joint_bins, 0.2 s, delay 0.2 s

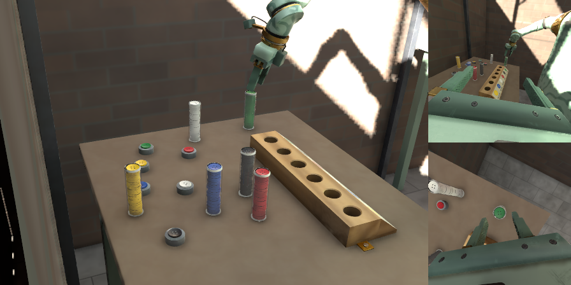R joints 41 104 -61 121 -133 72 67, 325 -540 140, 17 -26 -95, -83 -55 1, 52. L joints 0 50 -5 133 -76 59 -84, 333 126 269, 14 -99 -7, -99 -13 -10, 110. Torso joints 359. Base. Camera 988 420 562, -43 -77 -46, -88 48 2

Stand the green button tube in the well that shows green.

123 118 122 115 123 118 132 122 128 128 128 128 128 128 128 255 128 128 128 128
